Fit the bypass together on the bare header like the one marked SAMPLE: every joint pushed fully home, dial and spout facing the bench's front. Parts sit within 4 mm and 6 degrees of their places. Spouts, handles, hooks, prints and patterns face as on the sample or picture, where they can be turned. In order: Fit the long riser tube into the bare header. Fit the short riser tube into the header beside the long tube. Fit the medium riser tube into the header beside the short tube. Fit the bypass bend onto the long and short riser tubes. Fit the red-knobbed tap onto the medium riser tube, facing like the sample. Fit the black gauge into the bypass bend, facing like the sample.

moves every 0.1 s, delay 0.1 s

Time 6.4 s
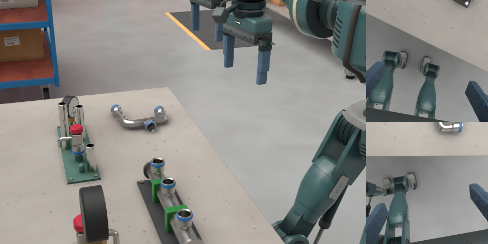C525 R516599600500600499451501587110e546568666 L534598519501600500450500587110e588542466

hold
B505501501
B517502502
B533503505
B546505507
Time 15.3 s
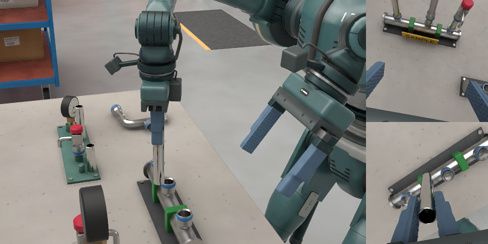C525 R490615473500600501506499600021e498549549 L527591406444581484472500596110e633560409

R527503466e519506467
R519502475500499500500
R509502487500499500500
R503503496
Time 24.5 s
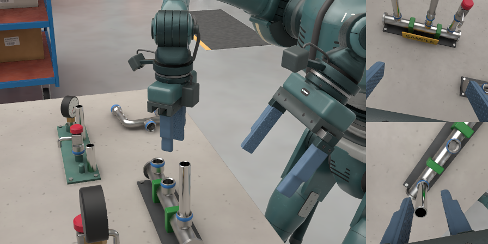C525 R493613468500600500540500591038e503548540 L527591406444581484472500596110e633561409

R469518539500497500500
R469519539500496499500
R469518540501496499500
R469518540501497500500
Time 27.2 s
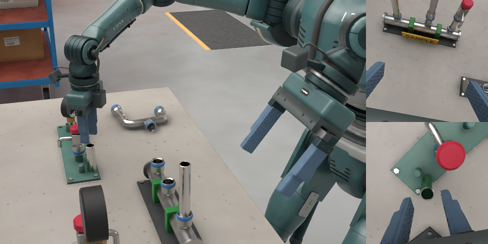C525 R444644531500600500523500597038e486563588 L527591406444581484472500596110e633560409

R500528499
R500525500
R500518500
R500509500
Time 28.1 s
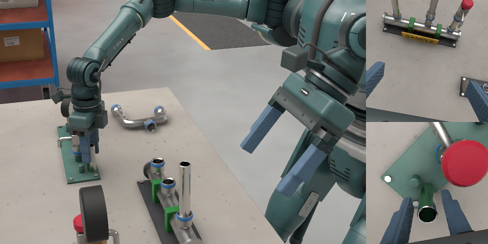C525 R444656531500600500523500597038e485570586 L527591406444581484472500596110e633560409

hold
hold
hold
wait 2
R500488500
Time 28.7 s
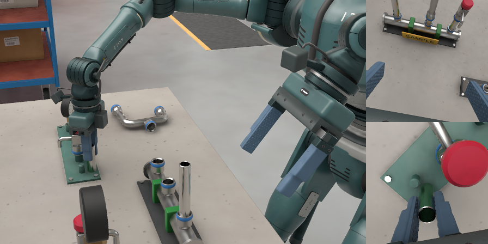C525 R444656531500600500523500597021e485570586 L527591406444581484472500596110e633560409

R502476499
R508467492500499500500e503480503
R518467484500497499500e503478498
R527474475500496500500
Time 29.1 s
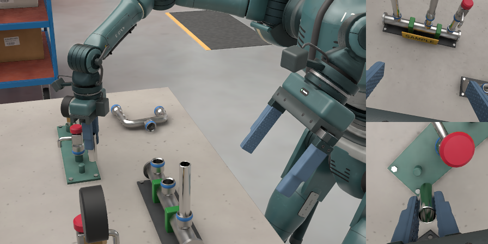C525 R446646529500600500522500597021e486565587 L527591406444581484472500596110e633560409

R534484469500496500500
R537488467501496500500
R537487467501495500500
R536486467500495500500
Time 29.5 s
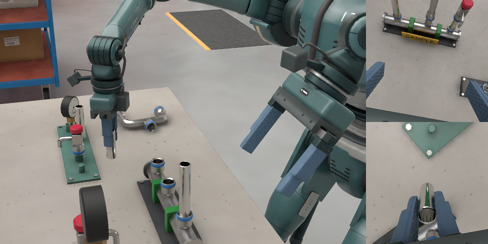C525 R460638516500600501516500599021e487559582 L527591406444581484472500596110e633560409

R536486467499495499500e504489477
R537488466500496499500e506488474
R537489466500496500500
R538492466500495500500
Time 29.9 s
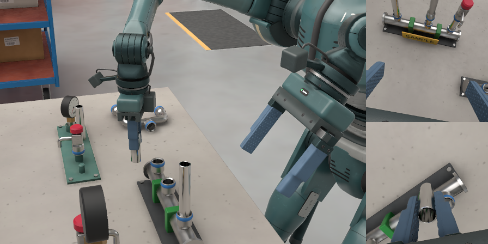C525 R476633502500600500510500600021e489554573 L527591406444581484472500596110e633560409

R537495467500495500500
R530498472500496500500
R521499480
R511501490499499499500
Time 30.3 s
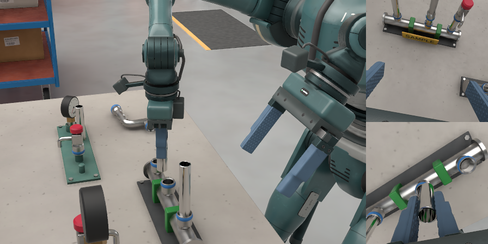C525 R490631489500600501503499600021e492552561 L527591406444581484472500596110e633560409

R504503497
hold
hold
hold
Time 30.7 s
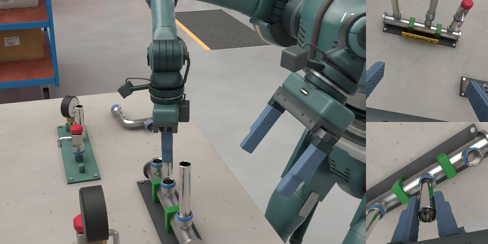C525 R492632487501600500503500600021e492553558 L527591406444581484472500596110e633560409

R500504501
R501509501499500498500
R501510501
R500509500499501499500
R500509500500508500500e501500497
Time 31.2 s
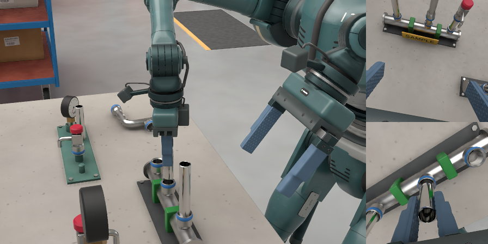C525 R492634487502600499503501600021e491555559 L527591406444581484472500596110e633560409

R500509500500515500500
R500509500500518501500
R500511500500519501500
R500516501501519500500
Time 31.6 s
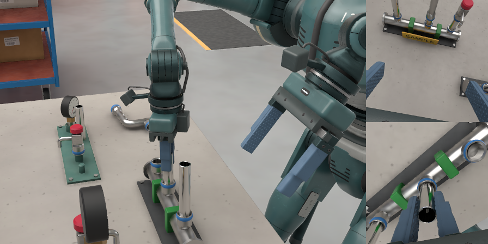C525 R492637487502600498520502598021e492554558 L527591406444581484472500596110e633560409

R500520500500518499500
R500522501500511499500
R500526501
R500530501
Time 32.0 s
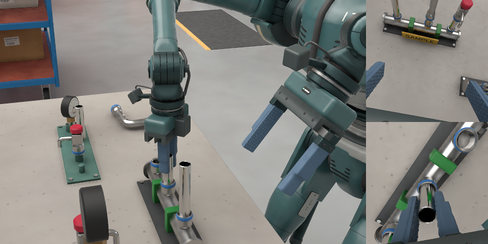C525 R492639487500600498542502591021e492554557 L528591406443581483472500596110e633560409

R500530501500500499500
R500526501
hold
hold
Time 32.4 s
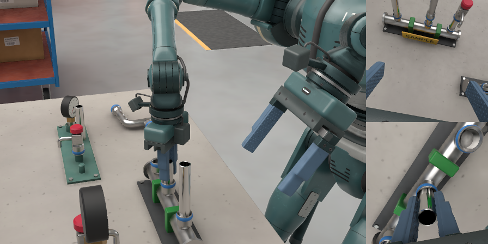C525 R492643487501600498543501590021e492557556 L528591406443581484472500596110e633561409

hold
R500520501
R500522501
hold
hold
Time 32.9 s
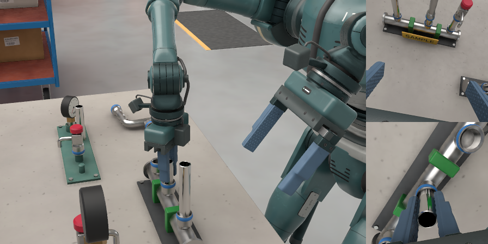C525 R492644487501600498543501590021e492557556 L528591406443581483472500596110e633560409

hold
R500511501
R500503501
R500502501
R500501500
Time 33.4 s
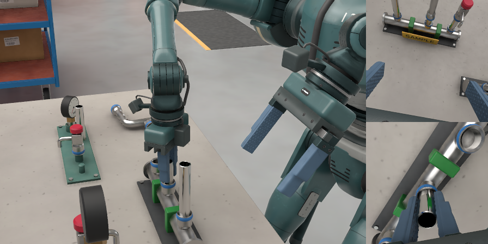C525 R492644487501600498543501590021e491557556 L527591406444581484472500596110e633561409

hold
hold
R500501500500500500517
hold
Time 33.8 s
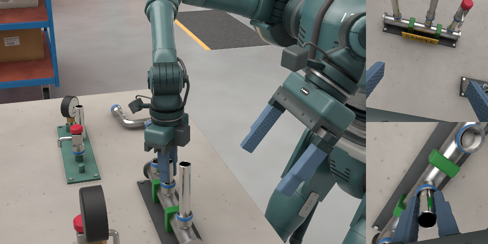C525 R492644487501600498543501590021e491557556 L527591406444581484472500596110e633560409

hold
hold
R500498500
R500488500
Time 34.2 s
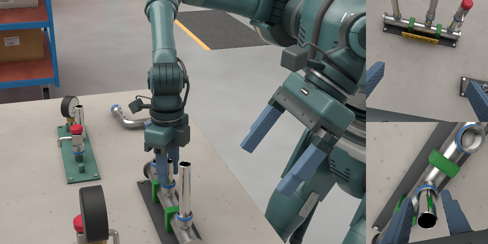C525 R492644487501600498543501590038e491557556 L527591406444581484472500596110e633560409

R499475501e503484505
R495463507
R489459515500499500500
R480473528500498500500
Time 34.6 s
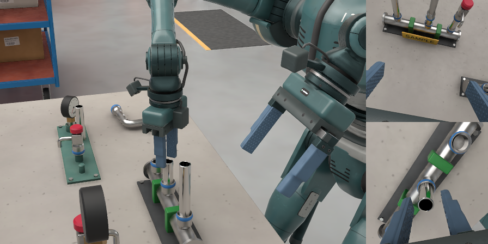C525 R491632489501600498543502590038e492551559 L527591406444581484472500596110e633561409

R471492539501497500500
R467503545501496500500e493502540
R467505546501497500500e495503540
R468504545500497500500e497505539
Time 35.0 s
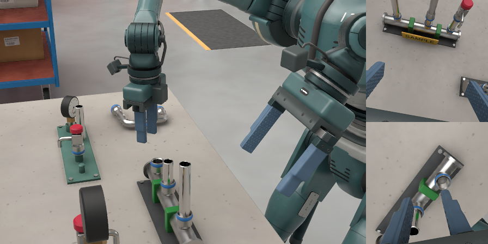C525 R479628506501600498539501592038e490549575 L527591406444581484472500596110e633560409

R467504545500497500500e499507538
R467504545501497500500
R467505545501497500500e500517536
R467505544500497501500
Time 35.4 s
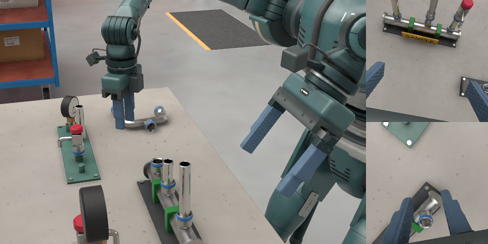C525 R465630525501600499535501594038e489552591 L527591406444581484472500596110e633560409

R467505545500497501500
R467504545501496500500
R467504545501497500500
R467504544500497501500
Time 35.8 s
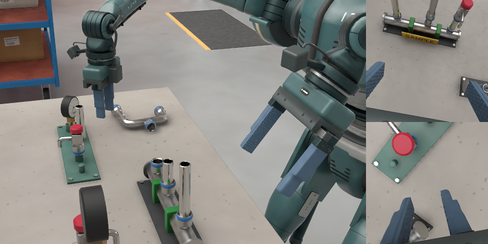C525 R453632542501600499530501595038e490558604 L527591406444581484472500596110e633560409

R467504544500497501500
R467504544501497500500
R468504543501497500500
R474504536500497500500
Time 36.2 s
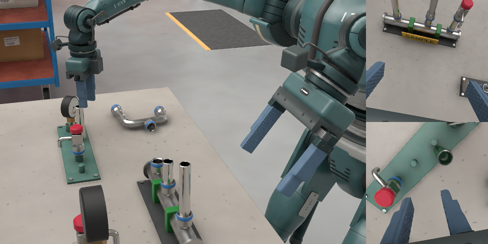C525 R437634564501600500526500597038e492562611 L527591406444581484472500596110e633560409

R481502526500498501500
R490501513
hold
R500500500
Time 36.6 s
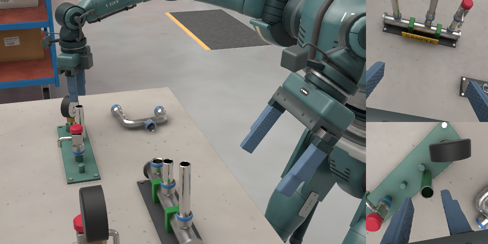C525 R430635573500600500523500597038e492565613 L527591406444581484472500596110e633560409

hold
R500501500
R500507500
R500515499
R501524499
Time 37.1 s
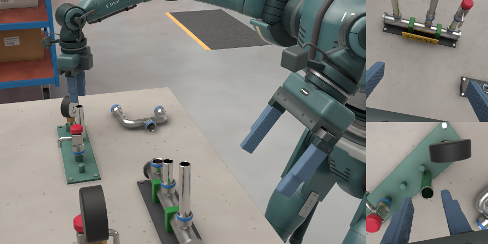C525 R430636573500600500524500597038e492565613 L527591406444581484472500596110e633560409

R501528500
R500525500
R500518500
R500509499
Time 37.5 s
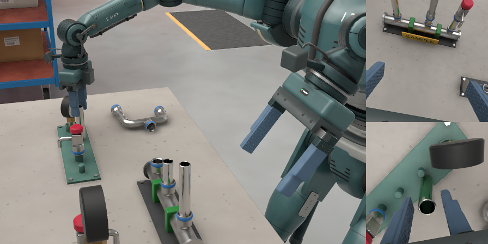C525 R430646573500600500524500597038e491569611 L527591406444581484472500596110e633560409

R500503500
hold
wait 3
R500500501
hold
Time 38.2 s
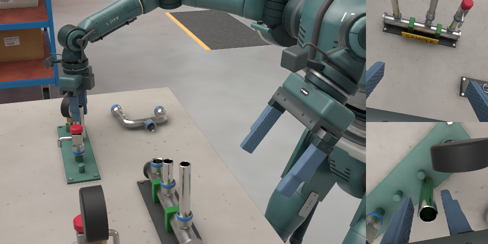C525 R430648573500600500523500597038e491570611 L527591406444581484472500596110e633560409

hold
hold
R500500500500500500462
hold
hold
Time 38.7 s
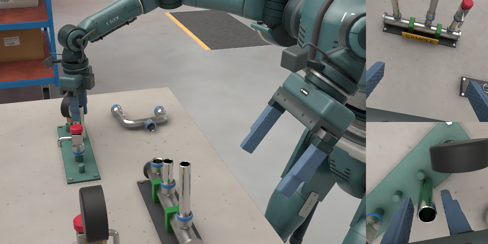C525 R430648573500600500523500597035e491570611 L527591406444581484472500596110e633560409

hold
hold
hold
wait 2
R500487500
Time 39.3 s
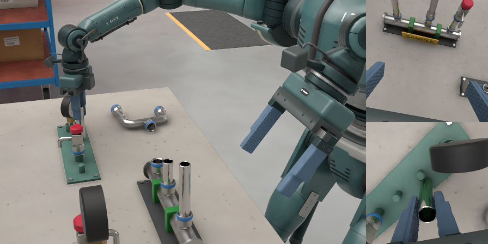C525 R430648573500600500523500597021e491570611 L527591406444581484472500596110e633560409

R502474498
R510467489500499500500
R519468478500498500500
R528476468500497500500
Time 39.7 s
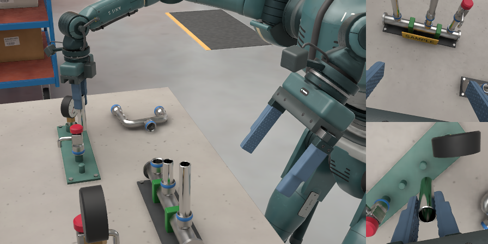C525 R433638570500600500523500597021e492567613 L527591406444581484472500596110e633560409

R534486461500496499500
R536491458500496499500e498489491
R536490458500496500500
R536488459500496500500
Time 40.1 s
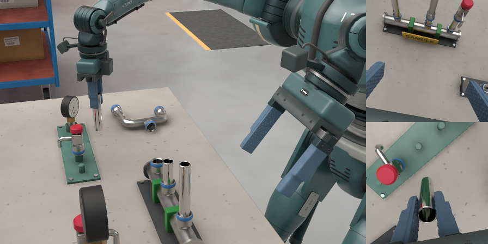C525 R447632554500600500517500598021e492562612 L527591406444581484472500596110e633560409

R536487459500496500500
R536487459500496499500
R536489459500496499500e495487475
R536491458500496500500
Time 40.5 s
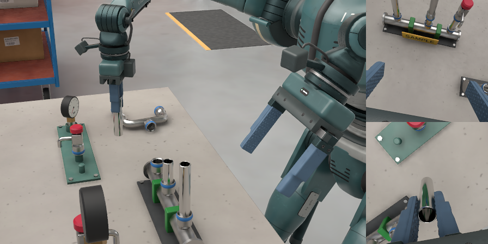C525 R463626536500600500512500599021e491558605 L527591406444581484472500596110e633560409

R536493458500496500500
R537495458500496500500
R535497459500496500500
R529498466499497500500e499494469
